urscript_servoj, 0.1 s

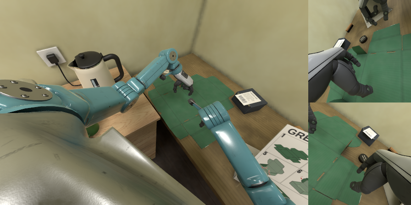R joints 41 1 -60 93 0 -102 88, 459 20 103, -1 16 -99, 88 -46 -9, 17, tips 15 25 124, 15 69 126, 7 44 74. L joints 45 16 -12 64 53 -85 -63, 563 204 101, 1 0 -100, -37 93 0, 42, tips 15 -7 124, 15 -86 125, 6 -43 74. Torso joints 370. Base. Head 38 53. Camera 106 46 617, 47 37 -80, 62 -78 0
servoj([0.7146, 0.0088, -1.0503, 1.6149, -0.0039, -1.7742, 1.5316]) # right
rq_move(211) # right
set_thumb([0.015, 0.025, 0.124]) # right
set_index([0.015, 0.069, 0.126]) # right
set_middle([0.007, 0.044, 0.074]) # right
servoj([0.7823, 0.2714, -0.2109, 1.1180, 0.9277, -1.4787, -1.0958]) # left
rq_move(143) # left
set_thumb([0.015, -0.007, 0.124]) # left
set_index([0.015, -0.086, 0.125]) # left
set_middle([0.006, -0.043, 0.074]) # left
set_torso([0.370])
set_base([0.000, 0.000, 0.0000])
set_head([0.6701, 0.9297])

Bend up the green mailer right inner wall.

servoj([0.6815, 0.0540, -1.0523, 1.6502, -0.0093, -1.7536, 1.5348]) # right
rq_move(212) # right
set_middle([0.006, 0.043, 0.073]) # right
servoj([0.7739, 0.2622, -0.2152, 1.0692, 0.9246, -1.4373, -1.1335]) # left
rq_move(144) # left
set_index([0.016, -0.086, 0.125]) # left
set_base([0.000, 0.000, 0.0001])
set_head([0.6686, 0.9296])
